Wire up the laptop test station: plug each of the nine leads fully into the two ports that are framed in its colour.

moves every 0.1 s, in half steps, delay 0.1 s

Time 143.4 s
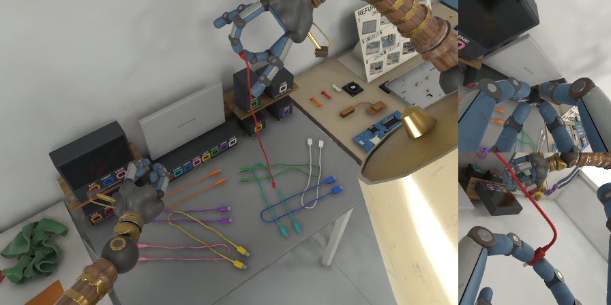C553 R497638423419553473451415480005t500486661i616500677m500510661r384500677e632667427 L433722406506525597470408526024t500522679i522500679m500478679r478500679e392674245

hold
R500520496 L506510487502496495500
R498544495 L511526476505492489500
R494568495498498504500e502560495 L516542464509490484500
R488586492499496508500e502582490 L522554455512488479500
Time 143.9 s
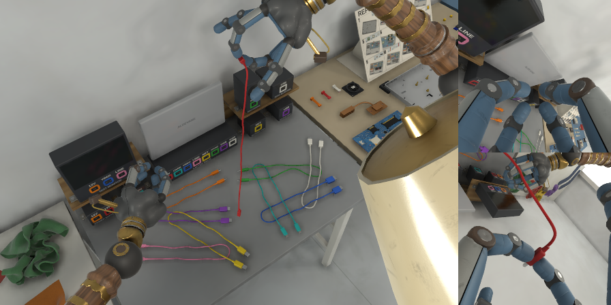C553 R496643423419553473451415480005t500486661i616500677m500510661r384500677e633671427 L434724404504523597465409523024t500522679i522500679m500478679r478500679e393681242

R480602491496494514500e497610483 L533566451513484475500e555644441
R474610489493492516500e490628474 L543570453514484473500e563632452
R473612488492492518500e483636464 L552564468512488477500e571628464
R470612489493492521500e480634456 L555552485512492483500e576620477
R468612488493492521500e475626447 L548534500507496490500e561588497
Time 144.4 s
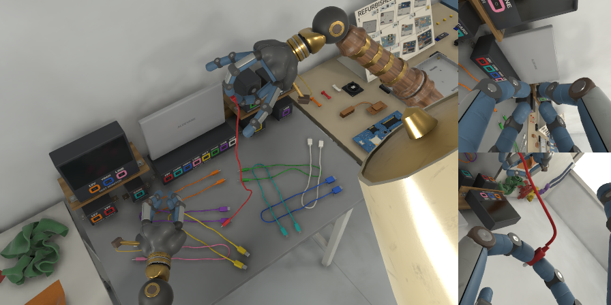C553 R490671420415540466464408482005t500486661i616500677m500510661r384500677e632701420 L443741393495511599444417507024t500522679i522500679m500478679r478500679e409719227

R467612485492494518500e471618443 L538520508
R464610484492494518500e465608441 L522508505
R461610485492492518500e462598439 L506502501500500500500
R460608482492492518500e456588436
R459608479490492517500e454580436 L501498498
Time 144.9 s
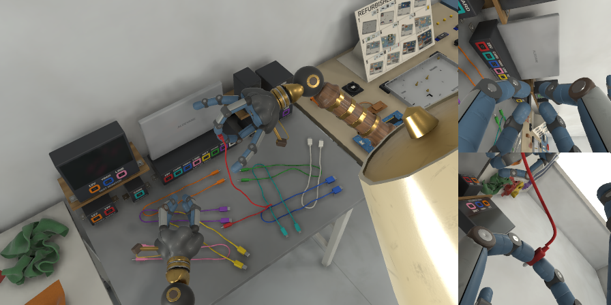C553 R479704416412518456486402489005t500486661i616500677m500510661r384500677e622739400 L451747394493508599440420503024t500522679i522500679m500478679r478500679e418732227

R458606481489492519500e450568440
R457606483489492519500e446558445
R454604479489492519500e441548451
R453600477488492521500e437536459
R453588479490494517500e440522473
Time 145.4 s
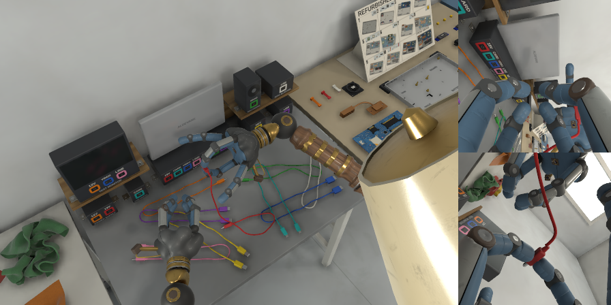C553 R467731411415498448503400498005t500486661i616500677m500510661r384500677e610753387 L451747394494508599440420503024t500522679i522500679m500478679r478500679e417732227

R455572478492496512500e447510485 L503500499500502500500
R463548479495498506500 L513500506498508499500
R473526481 L520502513498514499500
R486508492 L524502515
L523502512
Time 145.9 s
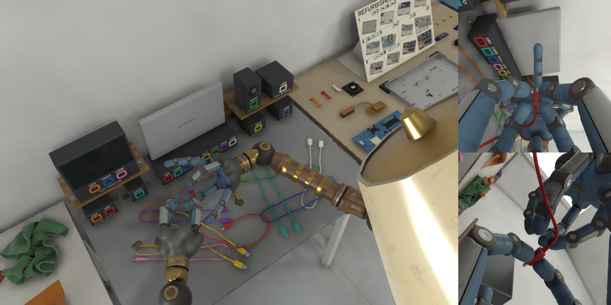C553 R456748405418485445514401505005t500486661i616500677m500510661r384500677e598756381 L453747396499509600440420507024t500522679i522500679m500478679r478500679e416730229

L520500509
L515500507
R503498499
hold
L503498499
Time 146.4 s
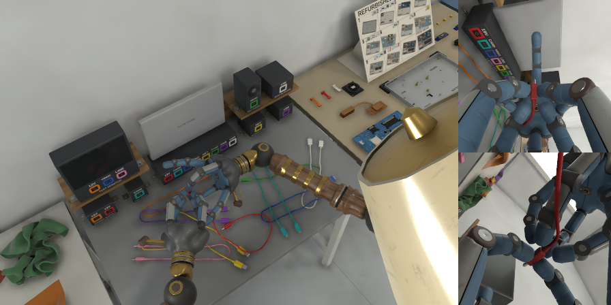C553 R455748405418486445514401505005t500486661i616500677m500510661r384500677e597756381 L457748398500509600440420508024t500522679i522500679m500478679r478500679e416731233

hold
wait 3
L504498500
R504498500
Lm500499500
hold
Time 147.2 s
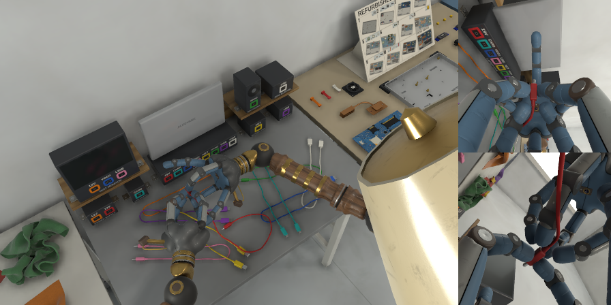C553 R455748405418486445514401505005t500486661i616500677m500510661r384500677e598756381 L457748398500509600440420508025t500522679i522500679m500478679r478500679e416731233

hold
L504500500503496499500
L504502500504492500500
L504504500506492501500
L506502501506492501500
L506500501503494499500
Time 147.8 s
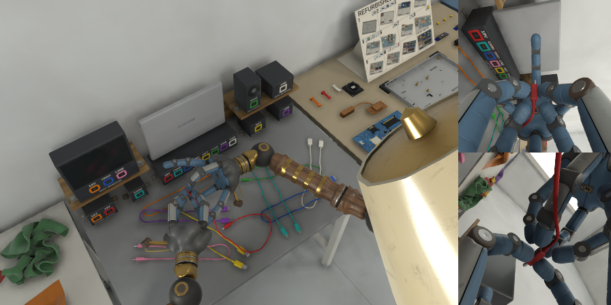C553 R455748405418486445514401505005t500486661i616500677m500510661r384500677e598756381 L457748398496506600440420503025t500522679i522500679m500478679r478500679e420737232

hold
R501498498
Lt500496500i497500500m500502501r503500500
Lt500494500i494500500m500508501r506500500
Lt500494500m500510500
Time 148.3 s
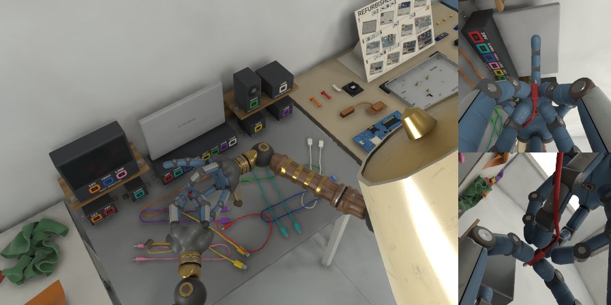C553 R455748405418486445514401505005t500486661i616500677m500510661r384500677e597756381 L458749399493505600439420500024t500521679i522500679m500478679r478500679e423739232

Lt500494499i494500499m500507499r506500499
Lt500498499i498500499m500503498r502500499
Lt500494497i492500496m500510495r509500496
Lt500489494i484500491m500518490r517500491
Lt500484490i476500485m499526483r525499484
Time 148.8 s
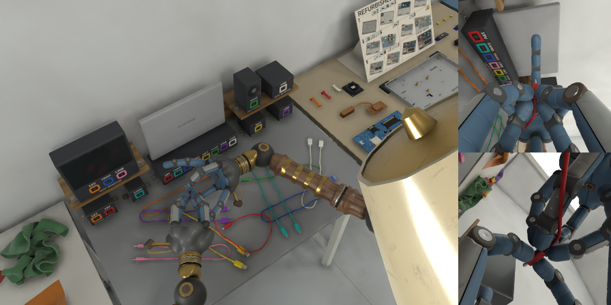C553 R455748405418486445514401505005t500486661i616500677m500510661r384500677e597756381 L458749399493505600439420500009t500513678i514500678m501485679r485501679e423739232

Lt500485491i478500485m498526483r524498484
hold
hold
hold
hold
L503500499
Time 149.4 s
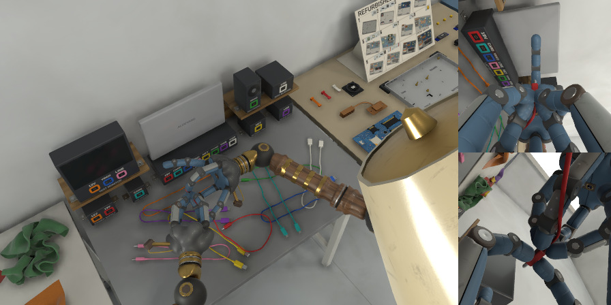C553 R455748405417486445514401505005t500486661i616500677m500510661r384500677e598756381 L458749399493505600439420500002t500509676i510500676m502488678r488502677e423739232

L504500500
hold
L504498500
hold
Rt500507495m500489492
Rt500503498m500496497
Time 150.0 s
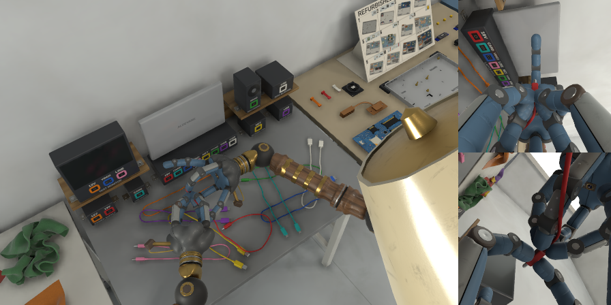C553 R455748405417486445514401505005t500486661i616500677m500510661r384500677e598756381 L458749399493505600439420500002t500509677i510500676m502488678r488502677e423739233

Rt500499500m500501500
Rt500498500m500501500
Rt500498500m500501500
Rt500498500m500502500
Rt500494500i507500497m500508500r493500497
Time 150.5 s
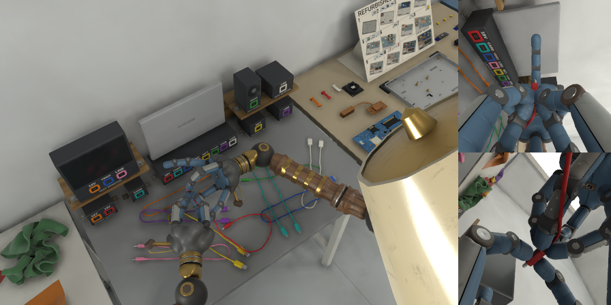C553 R455748405417486445514401505009t500483662i616500677m500512662r384500677e598756381 L458749399493505600439420500002t500509677i510500676m502488678r488502677e423739233

Rt500494501i517500491m500509501r482500490
Rt500497501i519500489m500507501r480500488
Rt500500501i515500490r481500487
Ri511500491r486500490
Ri511500491r491500493
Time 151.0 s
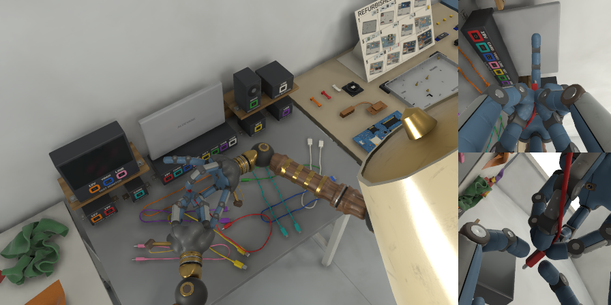C553 R455748405418486445514401505023t500478663i635500667m500521663r364500665e598756381 L458749399493505600439420500002t500509677i510500676m502488678r488502677e423739233

Rr495500496
Rr497500498
hold
Ri501500499
hold
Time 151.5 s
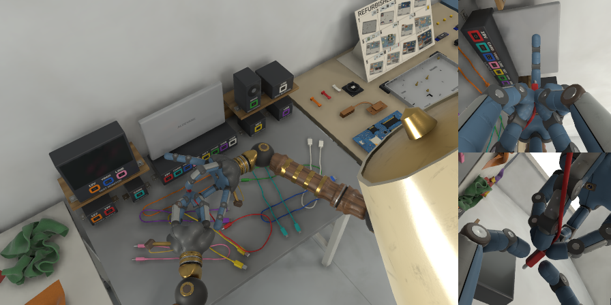C553 R455748405418486445514401505023t500478663i645500658m500521663r354500657e598756381 L458749399493505600439420500002t500509677i510500676m502488678r488502677e423739233

R504498500
R513500506
R522502510501500498500 L501500498
R526502516504500495500 L487504494501500507500
R527502519508500488500 L470508489500502515500
